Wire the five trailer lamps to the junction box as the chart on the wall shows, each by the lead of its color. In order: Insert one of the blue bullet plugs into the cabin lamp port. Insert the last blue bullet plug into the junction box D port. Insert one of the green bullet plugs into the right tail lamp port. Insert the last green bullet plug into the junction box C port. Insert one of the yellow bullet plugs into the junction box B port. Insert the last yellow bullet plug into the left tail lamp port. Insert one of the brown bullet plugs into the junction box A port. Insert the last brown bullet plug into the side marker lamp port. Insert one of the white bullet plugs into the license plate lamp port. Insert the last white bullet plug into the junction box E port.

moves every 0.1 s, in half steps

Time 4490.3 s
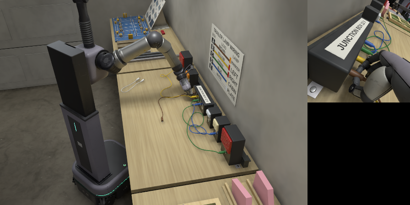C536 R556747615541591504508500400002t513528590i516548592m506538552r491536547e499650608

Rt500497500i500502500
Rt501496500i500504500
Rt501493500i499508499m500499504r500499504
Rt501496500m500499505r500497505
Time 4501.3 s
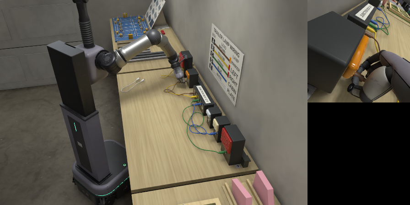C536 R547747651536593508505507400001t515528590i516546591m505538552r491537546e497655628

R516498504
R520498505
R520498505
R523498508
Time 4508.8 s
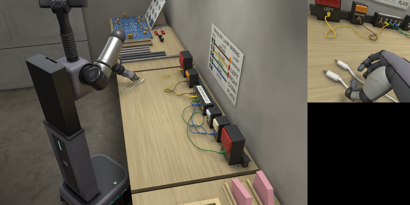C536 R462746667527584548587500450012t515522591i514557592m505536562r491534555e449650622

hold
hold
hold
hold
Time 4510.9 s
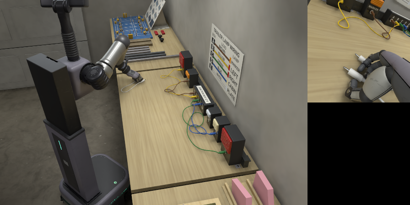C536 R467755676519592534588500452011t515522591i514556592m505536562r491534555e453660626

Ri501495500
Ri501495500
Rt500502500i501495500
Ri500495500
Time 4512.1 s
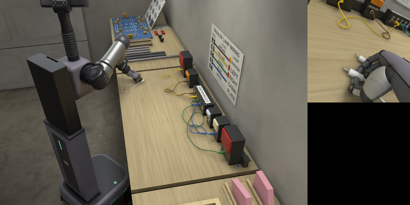C536 R467756676519592534588500452001t514528590i515547591m505536558r491534552e453660626

R500490500t502511495m500500497r500500498
R499488499r500500498
R499490499
Rm500501498r500501498
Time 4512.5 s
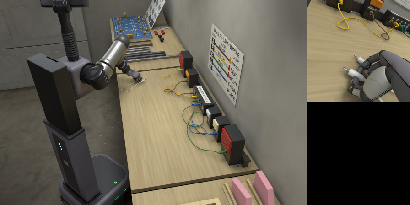C536 R467754676519592534588500452001t515528590i515547592m505536555r491534550e453659625

hold
hold
R497494500
R497486500r500501499
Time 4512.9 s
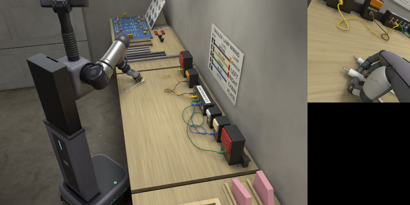C536 R467753676519592534588500452002t515528590i515547592m505537553r491535548e453659625

R499466499
R503448494500502500500
R518442467501508499500
R536448437501514499500
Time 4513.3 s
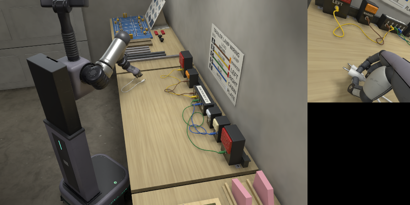C536 R469745673520592534586500450002t515528590i515547592m505537553r491536547e454654622

R553466407504518499500
R563480391504522499500
R567492384503522497500
R567494384501524499500
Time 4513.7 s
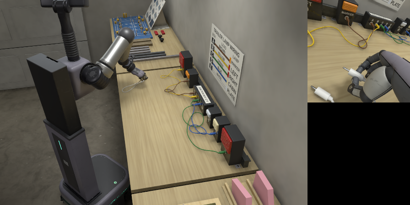C536 R480742655525591533579500439002t515528590i515547592m505537553r491536547e461645612

R566496386501524499500e533470443
R566496386503524497500
R567496384503524497500
R567496384501524496500
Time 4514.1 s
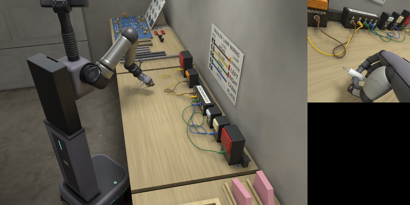C536 R493741634531590531570501428002t515528590i515547592m505537553r491536547e467640601

R567496384501524496500
R566496386501524496500
R566496386501524496500
R566498386501524496500
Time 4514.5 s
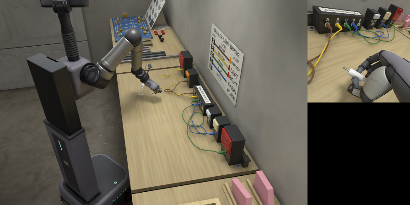C536 R503741616536589528560500420002t515528590i516547592m505537553r491536547e472637589

R567498384501524496500
R566498386503524497500
R566498386501524496500
R566498386501524496500t502514493i503487492
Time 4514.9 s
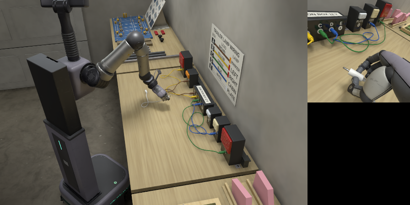C536 R516741596542588524548501412002t515528590i516547592m505537553r491536547e476636576

R566498386501524496500t503513493m500501499
R567498387501524496500t502511495i502489494
R567500387500524497500
R569500386499524496500i502489493
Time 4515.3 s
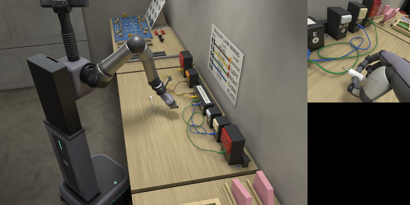C536 R528741575546587518535501406002t515528590i517547592m505538552r491536547e478637566

R569498386500524494500
R567498387500524494500
R569502391501524496500
R573508401500522497500t502512494i501488492m500500501
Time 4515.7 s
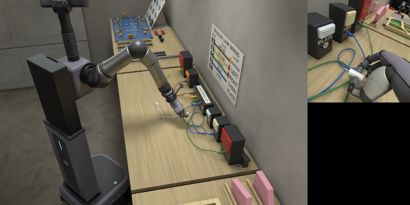C536 R543741553551585511519501402002t515528590i517547592m505538552r491536547e480640559

R578520428500516497500
R581530456500510497500t503513493i502487491
R566530480t503516491i502485489
R547522495499502499500t503518490i503483488
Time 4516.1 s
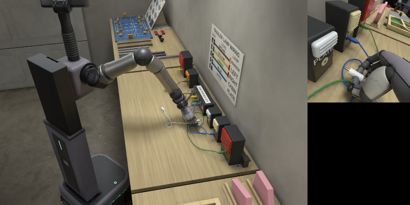C536 R556747544552585507513501401002t515528590i516547591m505538553r491536547e485649556

R523512502t503520488i504481486
Rt503516491i504484489m500500499
Rt502512495i503488493r500501499
Rt501510496i502490494
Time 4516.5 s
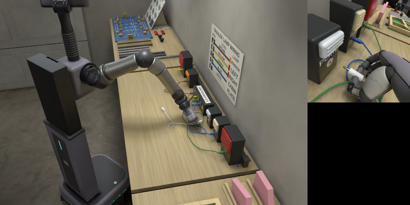C536 R558748545552585507513500401002t516528590i515547592m505538552r491537547e487652557

Rt501511495
hold
hold
R497496503
hold
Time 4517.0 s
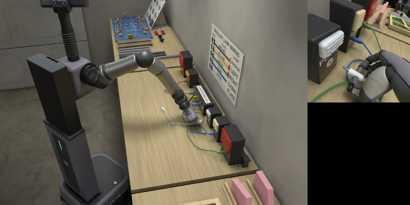C536 R558748545552585507513500401002t515528590i516547592m505538552r491537546e487652557

hold
hold
R503498503500500503500
R507496504499500507500
